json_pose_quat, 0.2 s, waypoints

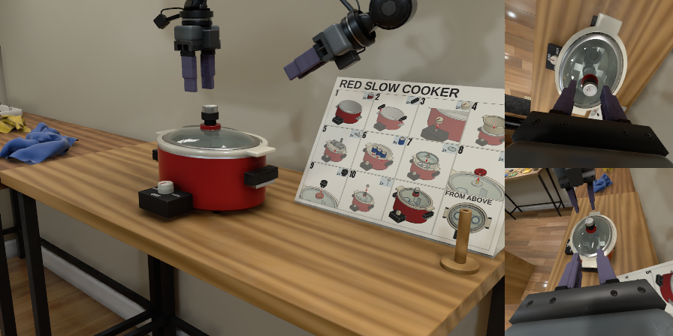R 382 -347 294, -24 81 -54, 96 28 -1, 30. L 320 -126 255, 2 1 -100, 98 20 2, 46. Base. Camera -361 -991 369, 67 69 -26, 72 -70 0
{"right": {"position": [0.382, -0.347, 0.294], "rotation": [0.387, -0.531, -0.698, -0.284], "gripper": 0.030}, "left": {"position": [0.320, -0.126, 0.255], "rotation": [0.006, 0.633, 0.774, 0.010], "gripper": 0.046}, "base": [0.000, 0.000, 0.000]}

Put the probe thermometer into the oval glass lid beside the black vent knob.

{"right": {"rotation": [0.388, -0.530, -0.699, -0.283]}, "left": {"position": [0.307, -0.104, 0.274], "rotation": [0.005, 0.632, 0.775, 0.010]}}
